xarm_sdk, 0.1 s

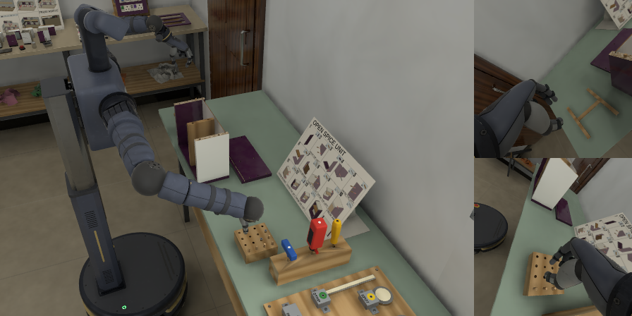R 374 -546 989, 1 0 -100, 41 91 0, 8, tips 15 30 124, 15 63 125, 6 44 75, -10 40 66, -21 39 59. L 439 359 1161, 0 0 -100, -97 26 0, 36, tips 15 -21 124, 23 -72 125, 6 -72 125, -10 -40 66, -22 -39 60. Base. Camera -46 -1446 2086, 31 72 -63, 92 -39 1
right.set_servo_cartesian([374.0, -546.2, 988.9, 179.7, 0.2, 155.9])
right.set_gripper_position(69)
right.move_thumb(14.9, 30.4, 124.4)
right.move_index(15.4, 62.6, 125.5)
right.move_middle(6.0, 43.8, 74.6)
right.move_ring(-9.8, 40.0, 66.0)
right.move_little(-21.4, 39.4, 59.2)
left.set_servo_cartesian([439.5, 359.1, 1161.2, 179.9, -0.2, -104.9])
left.set_gripper_position(318)
left.move_thumb(15.1, -21.2, 124.2)
left.move_index(23.2, -71.8, 124.9)
left.move_middle(5.9, -72.3, 124.9)
left.move_ring(-10.2, -39.9, 66.1)
left.move_little(-21.7, -38.7, 59.8)
base.move(0.0, 0.0, 0.0)

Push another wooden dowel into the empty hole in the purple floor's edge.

right.set_servo_cartesian([371.4, -579.9, 961.4, 180.1, 0.3, 155.9])
right.move_index(15.3, 62.7, 125.1)
right.move_middle(6.5, 43.7, 73.9)
right.move_ring(-9.8, 40.0, 65.5)
right.move_little(-21.2, 39.4, 59.2)
left.set_servo_cartesian([439.4, 359.5, 1161.0, 179.9, -0.1, -104.9])
left.set_gripper_position(315)
left.move_thumb(15.0, -20.8, 124.2)
left.move_index(23.4, -71.0, 125.4)
left.move_middle(6.3, -72.0, 124.9)
left.move_ring(-10.3, -40.6, 65.4)
left.move_little(-21.4, -38.6, 59.8)
